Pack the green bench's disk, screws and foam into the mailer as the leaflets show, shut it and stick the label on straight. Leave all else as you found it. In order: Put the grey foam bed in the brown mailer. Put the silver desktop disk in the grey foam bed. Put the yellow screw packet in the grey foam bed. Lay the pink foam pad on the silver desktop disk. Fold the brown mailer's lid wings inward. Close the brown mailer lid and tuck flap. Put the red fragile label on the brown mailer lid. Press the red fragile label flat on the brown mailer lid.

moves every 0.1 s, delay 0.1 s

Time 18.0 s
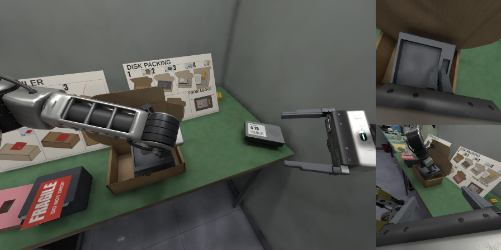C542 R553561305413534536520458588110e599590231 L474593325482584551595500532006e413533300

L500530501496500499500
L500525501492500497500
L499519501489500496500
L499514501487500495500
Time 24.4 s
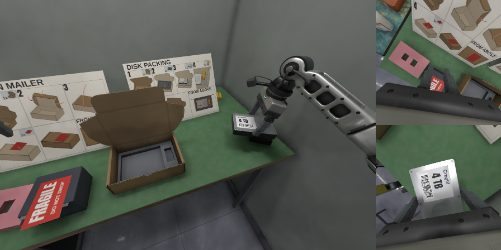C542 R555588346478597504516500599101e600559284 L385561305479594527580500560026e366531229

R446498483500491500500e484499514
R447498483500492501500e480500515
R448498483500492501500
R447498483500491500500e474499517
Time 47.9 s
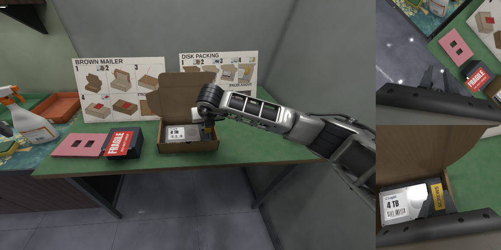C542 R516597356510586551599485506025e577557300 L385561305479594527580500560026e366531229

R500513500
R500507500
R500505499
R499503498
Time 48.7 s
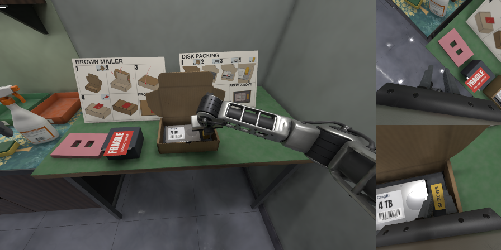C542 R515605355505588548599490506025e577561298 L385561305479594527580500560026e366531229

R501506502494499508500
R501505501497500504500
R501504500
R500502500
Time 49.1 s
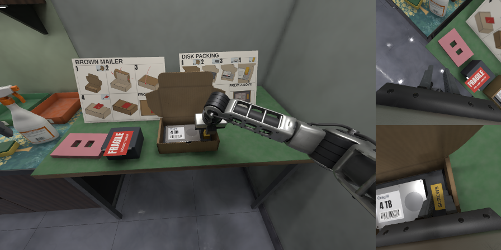C542 R516607356497591541600500508025e579562296 L385561305479594527580500560026e366531229

hold
hold
R500500500500500500510 L501511516500508500500
R500497500500500500505 L502523532500516500500
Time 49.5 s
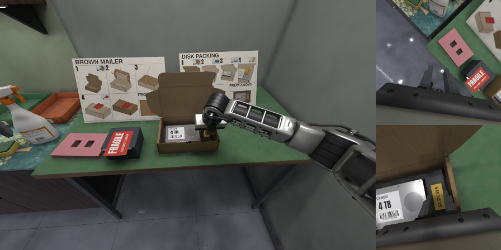C542 R516608356497591541600500508030e579562296 L385561306480594527581500559026e366531229

R502481501 L502528538499519500500
R501462500 L502528537499519500503
R504453497500501500500 L502530537500520500500
R510456494499502500500 L502532538500520499509
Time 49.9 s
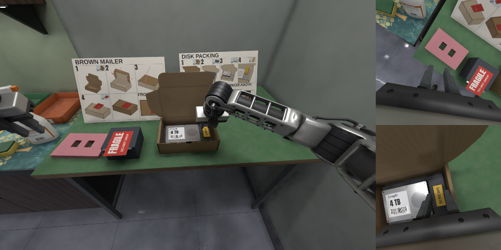C542 R516599356497591541600500508030e580559298 L386571320487595530592501538026e366531237

R523464488498503500500 L502536537500519499500
R535472481498505500500 L502539535501518500508
R542477478498506500500 L502544530501516500500
R543480477498507500500 L502547524500513500500
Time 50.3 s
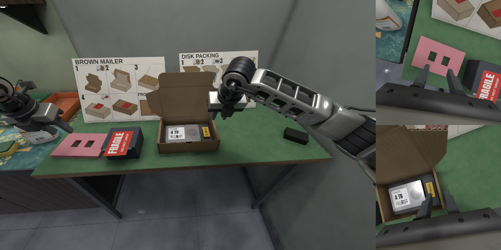C542 R528582350499592540600500502030e587552296 L387589337497595532600500508043e368532248

R543481476498507500500 L501541514500508500500e505506516
R543480476498507500500 L500529506
R543479476498507500500 L500514502
R543480476498507500500 L500507500
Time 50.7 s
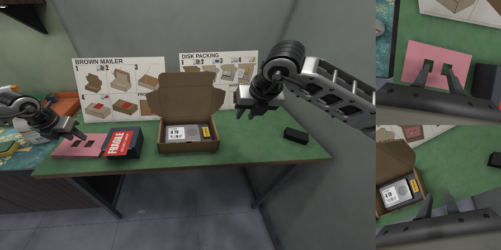C542 R544574341503593538600500493030e602548287 L387603342501595532600500498043e371535256

R544481476498507500500
R543480476498507500500
R543480476498507500500
R540481479498506500500
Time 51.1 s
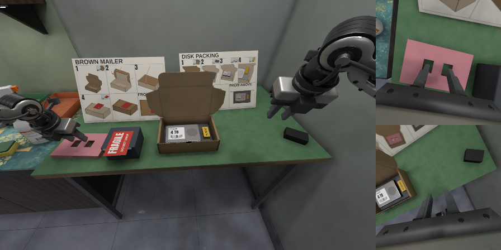C542 R565564329506593535598500481030e614542274 L387605342501595532600500498043e371536256

R525488487
R508496495499501500500
hold
hold
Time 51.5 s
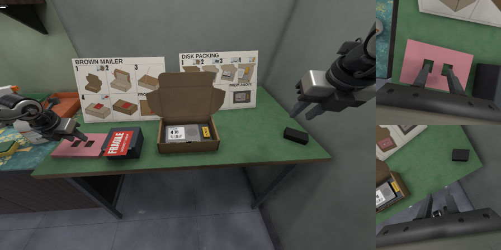C542 R573560324508594533597500477030e620539264 L387605342501595532600500498043e371536256

hold
hold
L500508501
L500515502501501500500
L500519502
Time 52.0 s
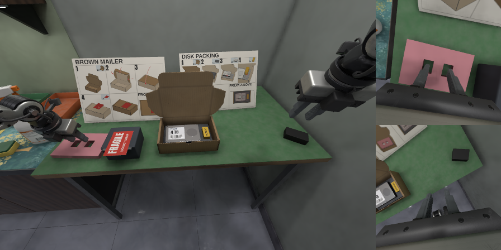C542 R573560324508594533597500477030e620539264 L387606343501595532600500498043e371536257

L500517501
L500514500
L500509500
L500505500
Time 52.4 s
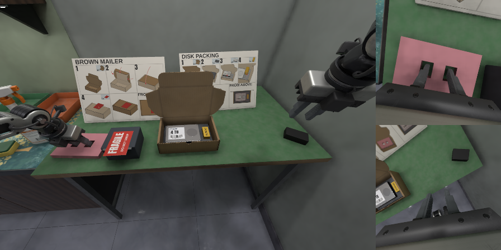C542 R573560324508594533597500477030e620539264 L387613343501594533600500498043e372538258

hold
L500501500
L500500500500500500474
hold
hold
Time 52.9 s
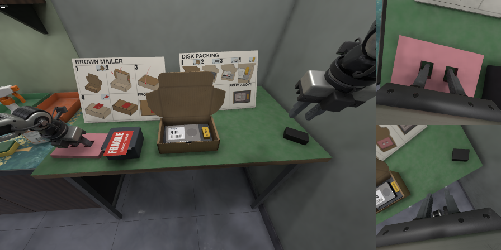C542 R573560324508594533597500477030e620539264 L387615343501594533600500498043e372539258

hold
hold
hold
L500500500500500500490
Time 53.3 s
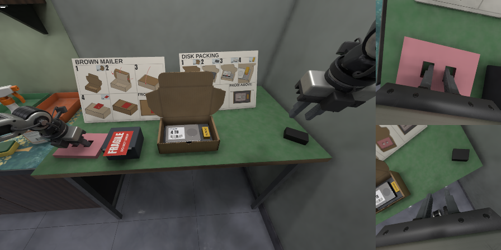C542 R573560324508594533597500477030e620539264 L387614343501594533600500498024e372539258

hold
hold
L500480500
L501459500500500500495
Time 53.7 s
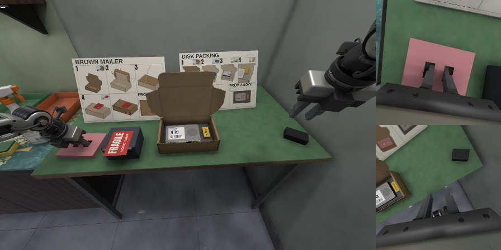C542 R573560324508594533597500477030e620539264 L387614343501594533600500498021e372539258

R501500500 L502449500
L505453499
L520465497499499500500
L537477494499498500500
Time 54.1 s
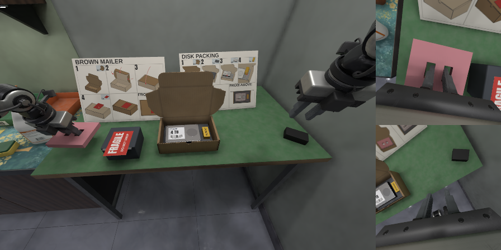C542 R573560324508594533597500477030e620539264 L388595343501594533600500498019e370534255

L549489493500498501508e503495510
L553497493e505496516
L554501496500499500500e510498522
L554502500499498499500e514499528
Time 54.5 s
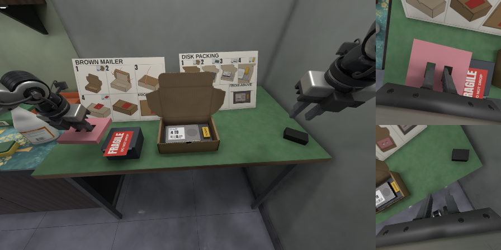C542 R573560324508594533597500477030e620539264 L407589340499594533600501500019e372532259

L555501503
L554501504500499500500
L554501506500499500500
L554502507500498500500
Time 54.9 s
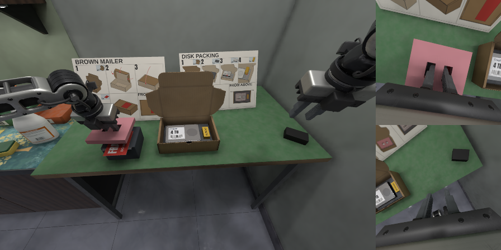C542 R573560324508594533597500477030e620539264 L430590341499595532600501502019e379532273

L554502508
L554501508501499499500e536498534
L553501509501499499500
L553501509500499500500
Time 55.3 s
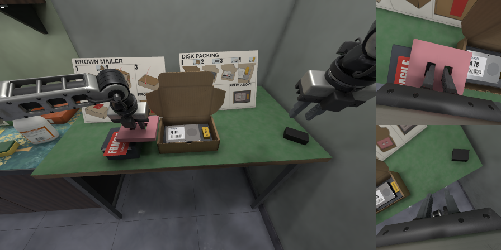C542 R573560324508594533597500477030e620539264 L454591344498595532600500505019e394533288

L554502508500499500500
L552501508500499500500
L541501506
L529501504500499499500
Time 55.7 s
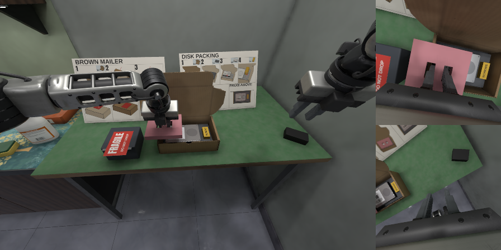C542 R573560324508594533597500477030e620539264 L474591347497595532600501506019e413533300

L515500502
L505500501
hold
L500500500
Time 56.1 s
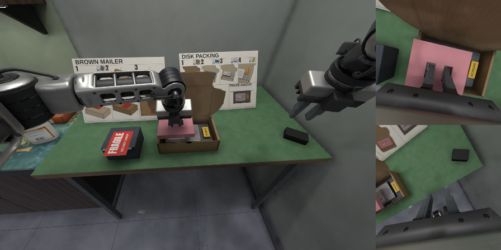C542 R573560324508594533597500477030e620539264 L485591349498595532600500507019e420534302

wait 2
L513504507
L525508513501500501500
L527513513
L520517511
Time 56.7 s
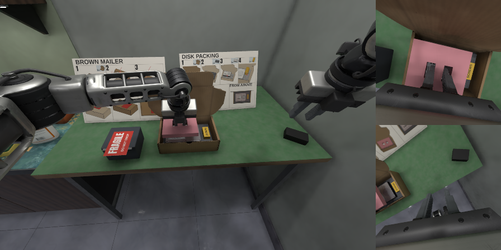C542 R574560324508594533597500477030e620539264 L489593351498595532600500507019e427535304

L510520506
L503522502
L500518500
L500512500
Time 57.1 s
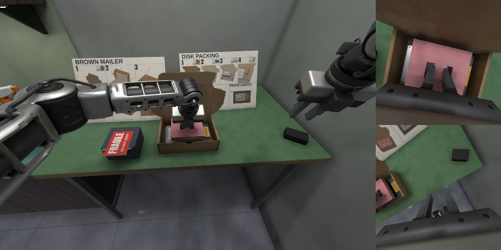C542 R573560324508594533597500477030e620539264 L496601355497594533600501507019e434540304

L501506500
hold
hold
hold
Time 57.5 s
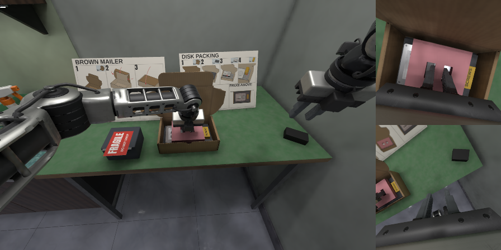C542 R573560324508594533597500477030e620539264 L496605355497594533600501507019e434542304

R495501518501493497500 L499500500500500500523
R490503535502486493503 L499497500
R488504541502483492500 L500480501
R489502539503483492500 L500461500500501500500
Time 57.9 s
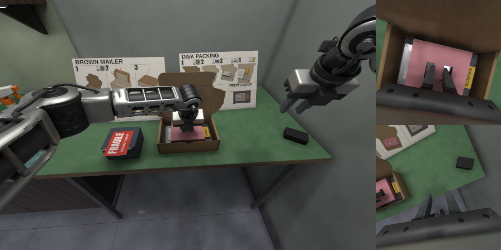C543 R571561334509593535599494490033e616540270 L496604354497594533600501507019e434541304

R489502536505483493500e487500519 L501450498502504501500
R488503534505482493505 L500451497503507503500e496470500
R488502532506482493500 L499456496505511505500
R488502530506483494504 L497462496507514507504
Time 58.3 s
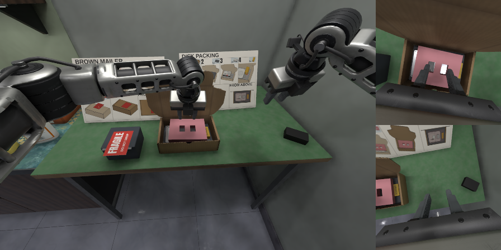C542 R567562347509591542598485512038e610541279 L496585354497593535600502502042e432531304

R488502529507483494500 L491472496507515507500
R488502528507483494505 L485480498507515507504
R488502526507483494500 L480486498508515507500
R487502525507483494505 L478490498508515506505
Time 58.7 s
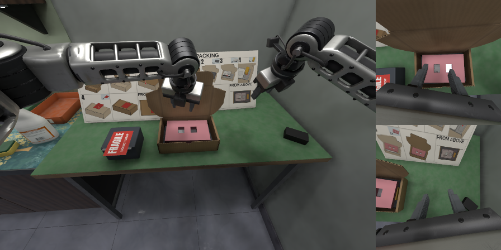C542 R561563361504585553589472537047e606542284 L491572352497588547596515478050e426522303

R488502524507483495500 L476493499507515506500
R488502523507483495506 L474495500507516507505
R488503522507483495500 L473496500507516507500
R487502521508483496505 L472497499507515507506
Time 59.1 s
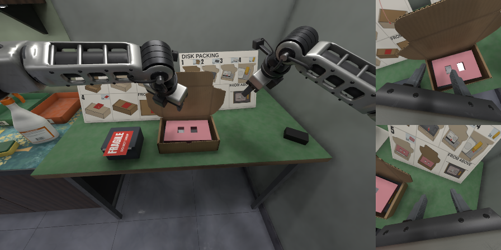C542 R555564372497579561574461555058e603543287 L480569352501582558587528459060e413520298

R488502520508483496500 L472498499508515507500
R488502519508483496506 L472499500508515507505
R487502518508483496500 L472499501507515506500
R487502518508483496506 L472499502507515506505
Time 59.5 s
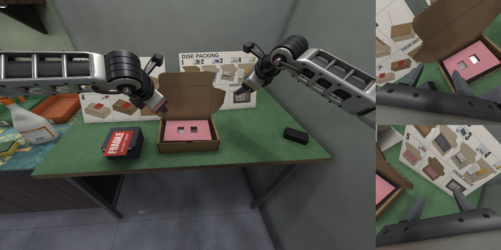C542 R550565380485572567555450566069e601545288 L468568351507575566572542445071e399521291

R488503517508483496500 L472499505507515507500e471501475
R488503517508483496506 L473500509507515507505e475501476
R487502517508483496500 L474499515508515507500
R488502516507484496503 L475499521508515507503
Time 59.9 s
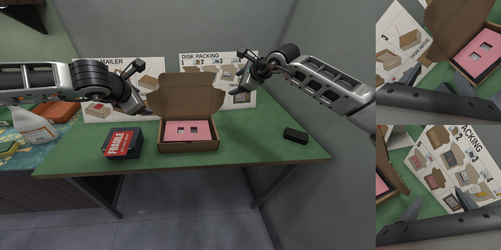C542 R544566388471566570534439571081e599547290 L456568354516569571553555435081e386522281

R490502512506487497500 L478499532507515506500
R494501508505491498500 L482499542506514505500
R497500504 L488500549505510504500
R499500502501498500500 L493500550504507503500e520497522
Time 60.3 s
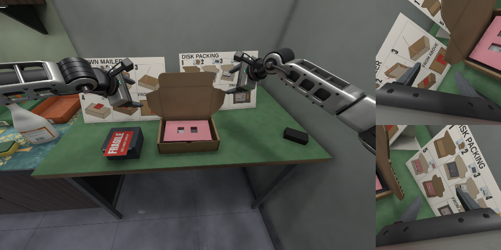C542 R541567393462561569519432571084e595548292 L447567370525563574534565432084e383524277

R500500501500499500500 L497499541502505502500
L499498529502503502500
L501500515
L501500506
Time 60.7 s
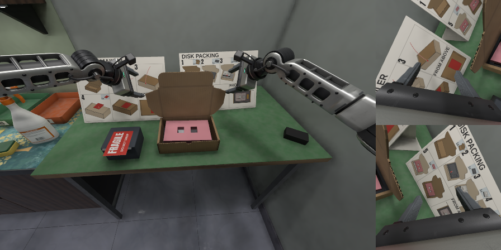C542 R540567393461561569518432571084e595548293 L446567384528561574528568432084e390523284

hold
hold
R494500490 L509500492
R489501480500501499500 L517500484
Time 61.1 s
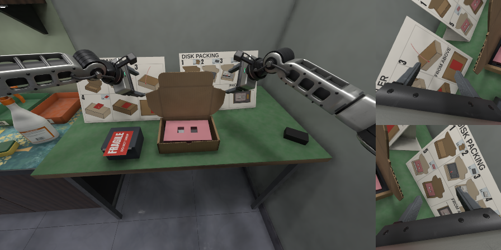C542 R540567393461561569518432571084e595548293 L446567386528561574528569433084e391523285

R490501475 L516500479
R492500475 L511500478
R488500477 L514500478499501499500
R482499479 L520500480
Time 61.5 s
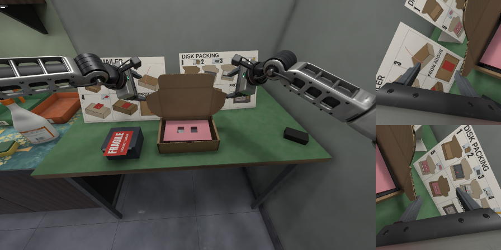C542 R537567382464562570518431570084e600548289 L451567377527561574527569433083e389523283

R476499482500497501500 L526499484500503500500
R477500486501495499500 L525500489501504502500
R478501490503491496500 L523501493503508504500e507496506
R480501492505487493500 L521501494504513507500
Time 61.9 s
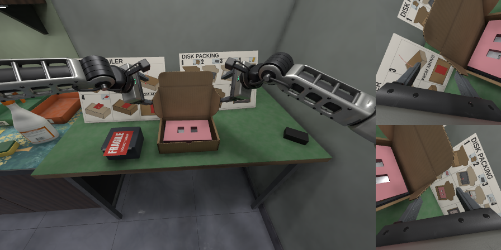C542 R529567375461562568512430570084e601549288 L460566371529562573522570432084e390523284

R483502493506485492500 L518502494505515509500
R486503493506485492500 L515503495505515509500
R488501494506485492500 L512502496505515509500
R490500495506484492500 L510500496505516509500
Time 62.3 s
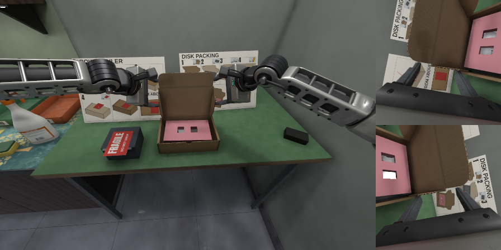C542 R523567372454561565488424564084e600549288 L467567368537561570497576435084e391521285

R492500497506485492500 L509500497505515509500
R489501495506485492476 L512501496504515509476
R491505493504488495500 L510505494503512506500
R494512492501493497483 L506509494501507504470
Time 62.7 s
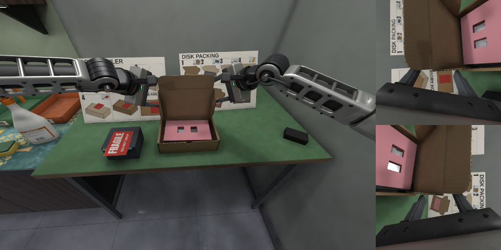C542 R521567371449561561467421552060e600547289 L469567367543561567475579444064e392519285

R497511495 L503512495
R498510497 L503509497
R498506498500499500500 L502505498500501500500
hold
